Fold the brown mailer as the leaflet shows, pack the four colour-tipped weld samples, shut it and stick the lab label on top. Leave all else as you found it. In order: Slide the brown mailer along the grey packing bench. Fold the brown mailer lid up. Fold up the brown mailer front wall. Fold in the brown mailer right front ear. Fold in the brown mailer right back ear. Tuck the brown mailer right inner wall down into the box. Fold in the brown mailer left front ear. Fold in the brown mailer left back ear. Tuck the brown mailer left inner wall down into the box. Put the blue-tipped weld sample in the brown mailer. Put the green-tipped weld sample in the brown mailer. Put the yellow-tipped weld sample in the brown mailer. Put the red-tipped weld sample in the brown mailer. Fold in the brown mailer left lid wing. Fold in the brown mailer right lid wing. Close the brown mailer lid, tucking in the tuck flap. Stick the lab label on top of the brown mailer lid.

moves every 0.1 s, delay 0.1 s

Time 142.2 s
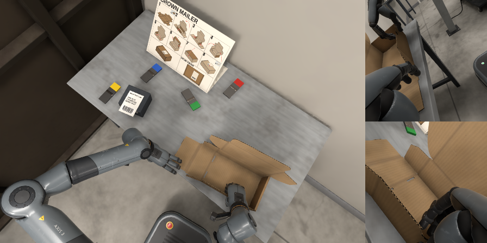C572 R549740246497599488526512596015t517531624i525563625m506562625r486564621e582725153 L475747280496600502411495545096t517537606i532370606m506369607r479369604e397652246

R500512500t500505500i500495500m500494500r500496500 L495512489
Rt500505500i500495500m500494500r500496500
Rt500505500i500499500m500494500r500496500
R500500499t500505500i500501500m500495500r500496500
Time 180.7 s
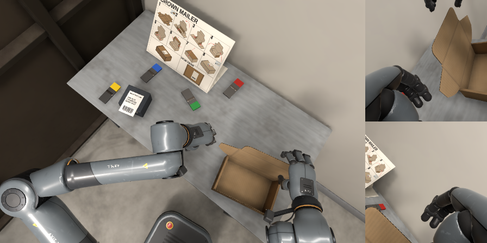C572 R579667267510593535525464590052t517513623i527580624m506581625r484581621e586707183 L511673290496600497411495455047t517485623i526422625m506421624r485422621e407636250

L472467528500481501500
L472468529500481501500
L472469529500481500500
L472469529501481500500
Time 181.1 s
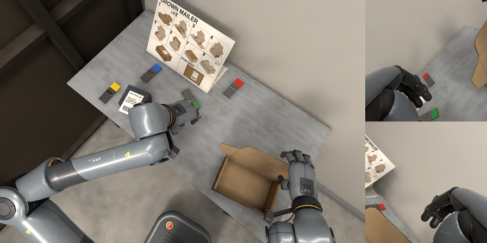C572 R579667267510593535525464590052t517513623i527580624m506581625r484581621e586707183 L499659302497600496427495431047t517485623i526422625m506421624r485422621e405634248

L472470529501482501500
L472470529500482501500e505495502
L473471528500481500500e507493503
L476473525501482500500
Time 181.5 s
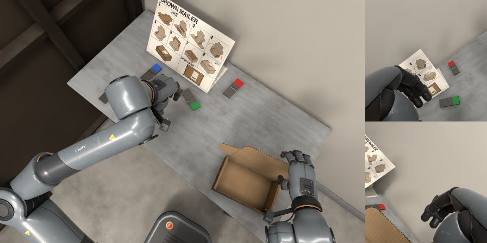C572 R579667267510593535525464590052t517513623i527580624m506581625r484581621e586707183 L487646315498600495449495414047t517485623i526422625m506421624r485422621e407632249

L485484515500489501500
hold
L500499501501500500500
hold
